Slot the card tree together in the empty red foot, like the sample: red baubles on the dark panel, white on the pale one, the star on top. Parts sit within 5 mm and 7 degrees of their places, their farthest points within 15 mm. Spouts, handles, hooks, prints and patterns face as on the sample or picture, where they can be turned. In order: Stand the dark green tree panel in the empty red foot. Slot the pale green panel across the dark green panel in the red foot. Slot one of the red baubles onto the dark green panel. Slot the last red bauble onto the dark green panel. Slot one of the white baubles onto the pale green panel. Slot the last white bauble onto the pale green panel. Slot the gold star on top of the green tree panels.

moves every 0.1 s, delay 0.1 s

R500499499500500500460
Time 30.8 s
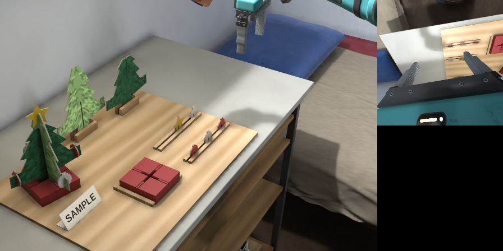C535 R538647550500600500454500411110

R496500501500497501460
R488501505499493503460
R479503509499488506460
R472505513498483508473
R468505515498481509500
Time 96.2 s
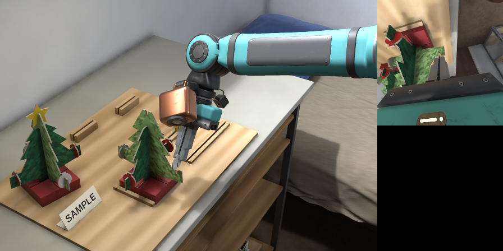C535 R495684480472585456584499446002

R503513499502500503500
R503514499502500504500
R502515499503500503500
R501516499
R501516500
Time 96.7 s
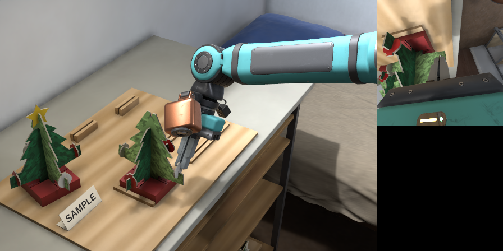C535 R496690480469585458584504446002

R500512500
hold
R500501500500500499500
R499498500499500498500
R499496500499500497500
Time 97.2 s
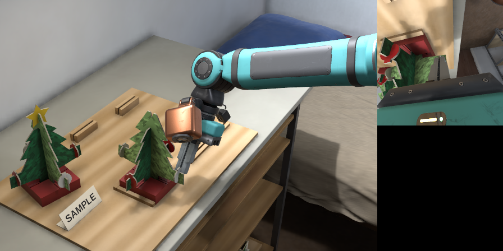C535 R496692480470585457585503447002

R499495500499500497500
hold
R500497500
hold
hold
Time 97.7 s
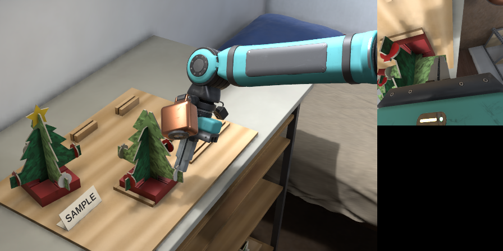C535 R496691480472585456585500447002

hold
R501499500500500500522
hold
hold
hold
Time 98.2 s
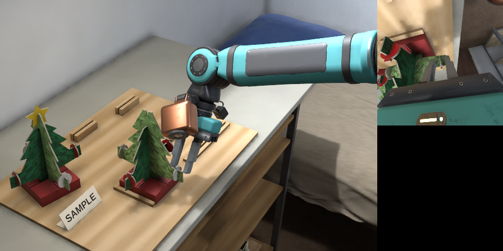C535 R496691480472585456585500447024

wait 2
R504489504
R507480511
R510472524
R510473536
R508483548
R505494555
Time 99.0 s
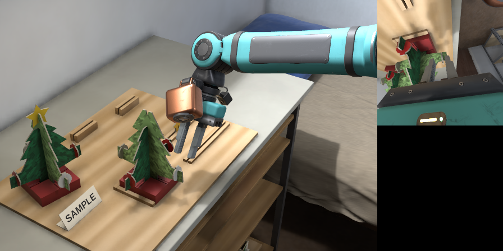C535 R498683487472585456585500447024

R504503559499500500500
R503505560
R503505560
R503505560
R503505560
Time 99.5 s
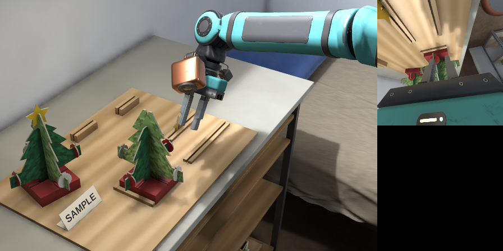C535 R500683513472585455585500447024

R502504560500500500500
R502504560
R502506558
R501512548
R498518535
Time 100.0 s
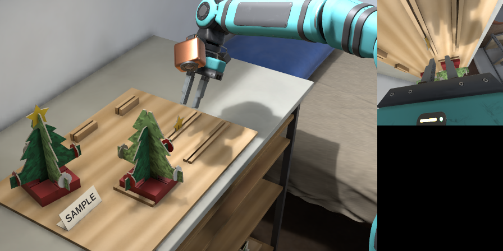C535 R501686542472584454585500447024

R496521516
R496519503
R497512496
R499505496500500501500
hold
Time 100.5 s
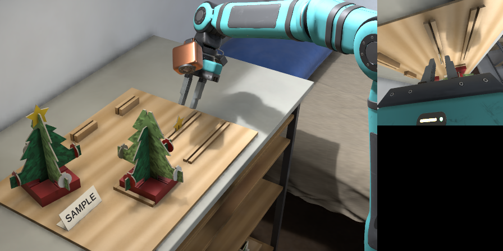C535 R499694548472584455585500447024

hold
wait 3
R500498498
hold
hold
hold
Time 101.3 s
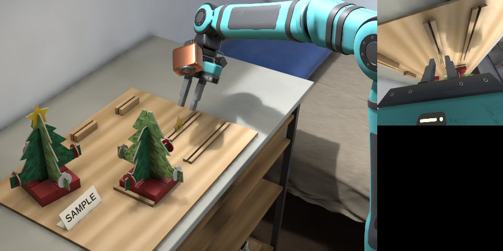C535 R499694548471584454585500447024

R497505496
R494510493
R492516490501500499500
R493516489
R494515489
R496513491
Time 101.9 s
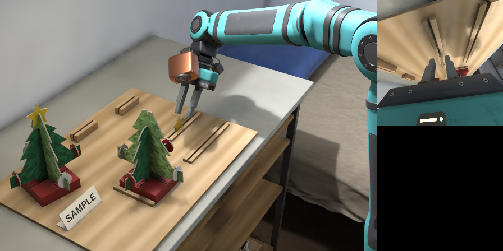C535 R497699545472585455585500447024

R497508494
hold
hold
hold
R501499499500499500476
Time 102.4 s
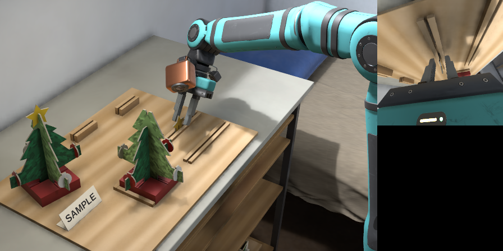C535 R496702543472585455585500447024

hold
hold
hold
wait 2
R500488499
R500476498
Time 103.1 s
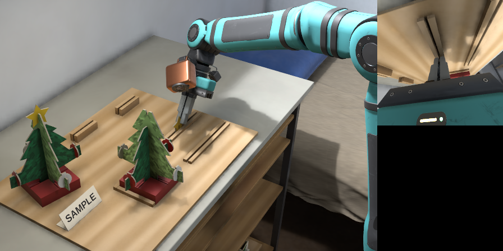C535 R496702543472585454585500447002

R499460497
R499451494501500500500
R497448489502500499500
R496448482504500497500
R493452474506500496500
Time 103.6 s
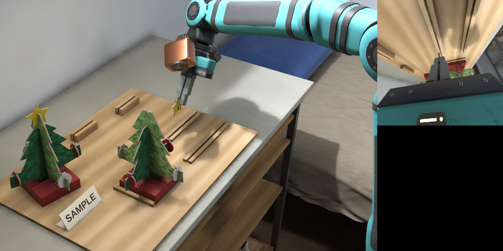C535 R495685541473585456585500447002

R491455467508500495500
R488459460510500494500
R487464456511500493500
R487467454511500493500
R487467454511500493500
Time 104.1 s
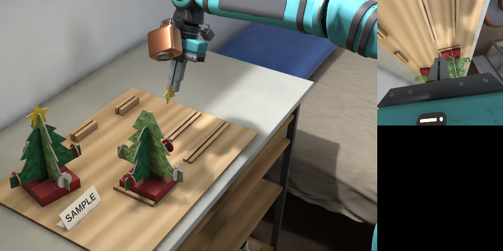C535 R489665524482594470585499447002

R487467454511500493500
R487467454511500493500
R487468454511500494500
R487467454511499494500
R488468455511499493500
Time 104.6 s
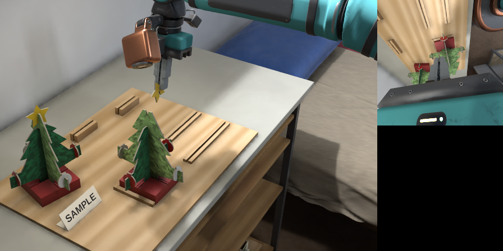C535 R484651504493599487585499447002

R488471457511500493500
R490482463509500494500
R492494471507500496500
R496508483
R499514492
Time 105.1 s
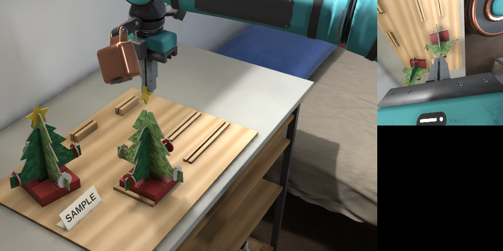C535 R479645489501600500585499447002

R501512498500500500500
hold
hold
R501499500
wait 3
R501499501
R502499501
hold
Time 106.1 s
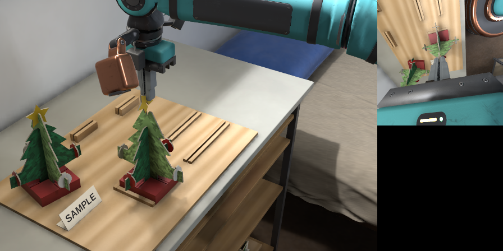C535 R479648488501600500585499447002

hold
R501499500
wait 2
R501505500
R501511500
R501515500
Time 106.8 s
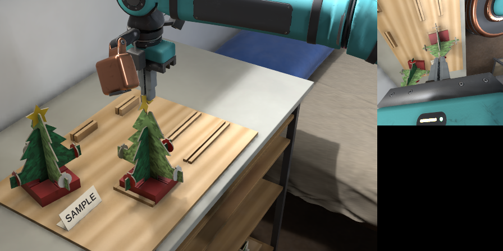C535 R479649489501600500585499447002

R501514500
R501510499
R501507500499500501500
R501505500496500503500
R502503502492500506500
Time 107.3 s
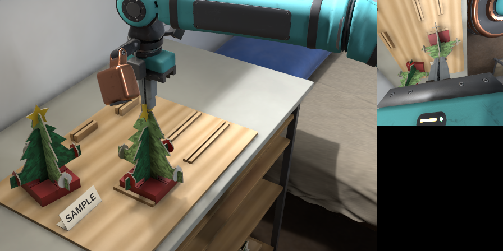C535 R479654488500600500585499447002

R502501502487500508500
R502500502485500509500
R502501502485500509500
R502501501487500508500
R502503501490500507500
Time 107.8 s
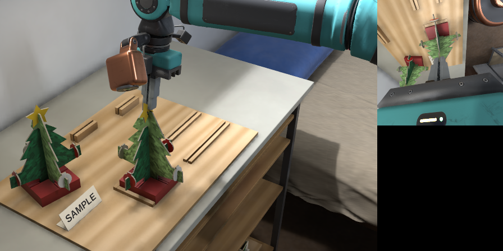C535 R479655489490598483585499447002

R502505501493500505500
R502508500
R501512500499501500500
R501514500
R500515500
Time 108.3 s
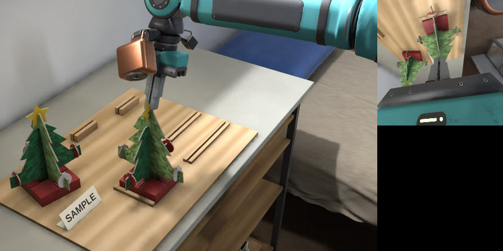C535 R480656490482594472585500447003

R500512500499500500500
R500511499498500501500
R500510499498500501500
R500506499499500501500
hold
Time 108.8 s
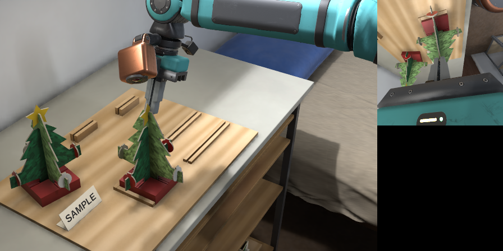C535 R480659490481593469585500447003

R501501499500500500500
hold
hold
R501501500500500500521
hold
hold
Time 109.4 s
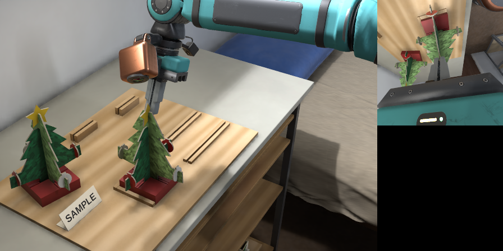C535 R480659490480593468585500447020

hold
R501498499
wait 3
R503489503
R506480508500500500540
R513474519499500501540
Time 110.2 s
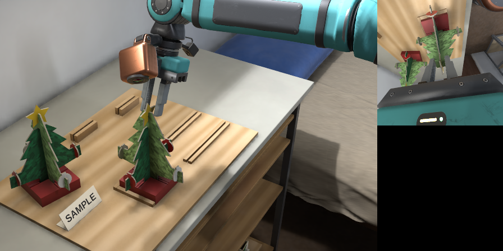C535 R480658491480593468585500447023

R519476529497500502540
R526485539495500503534
R529493544494500504500
R530499546493500504500
R530501545493500504500
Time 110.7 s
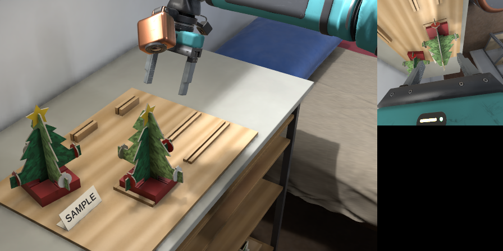C535 R490651505476590463585500447080

R527501542494500504500
R525500536495500503500
R519499528496500502500
R514499520497500501500
R508500511
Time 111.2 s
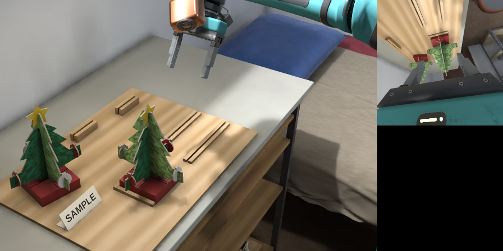C535 R500651522472585455585500447080

R504499504
hold
hold
hold
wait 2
R500499498
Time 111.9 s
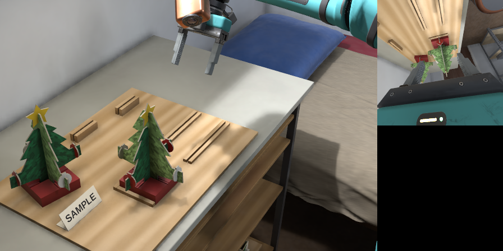C535 R502651524472584454585499447080

hold
hold
hold
hold
hold
hold
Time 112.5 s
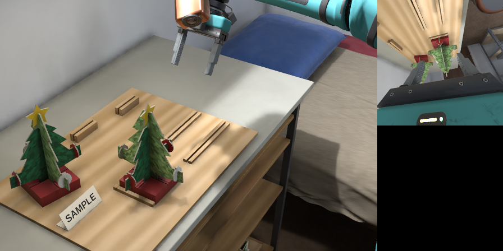C535 R501651524472584454585499447080

hold
hold
hold
hold
hold
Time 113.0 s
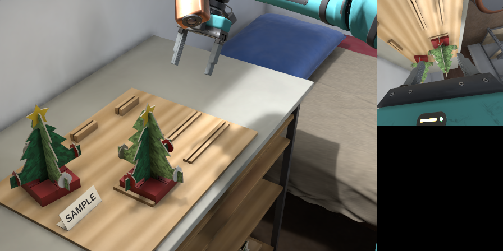C535 R501651524472584454585499447080

done
